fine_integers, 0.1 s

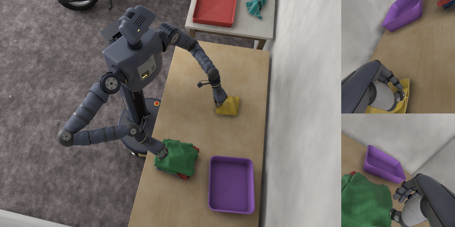R 458 -252 972, 30 7 -95, 93 22 31, 20, tips 15 29 124, 21 65 126, 4 65 125, -13 64 121, -27 66 109. L 467 245 839, 6 -2 -100, -93 36 -6, 0, tips 15 -40 123, 16 -56 125, 7 -45 62, -10 -43 56, -22 -42 51. Base. Camera 837 -553 2382, -32 32 -89, 74 67 -2
45822,-25231,97201,18121,22950,3577,2028,1496,2943,12412,2111,6452,12562,399,6489,12536,-1281,6450,12124,-2749,6648,10892,46653,24464,83918,-17492,25620,-807,0,1500,-3965,12261,1648,-5605,12475,672,-4485,6243,-974,-4275,5608,-2171,-4214,5118,0,0,0

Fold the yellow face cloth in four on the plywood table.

45825,-25239,97197,18121,22950,3579,2012,1485,2886,12415,2113,6446,12563,397,6483,12539,-1277,6411,12164,-2744,6654,10890,46363,23797,82784,-17722,25484,-757,0,1885,-6938,10752,2228,-2585,10821,667,-4486,6299,-983,-4288,5588,-2137,-4218,5112,0,1,2
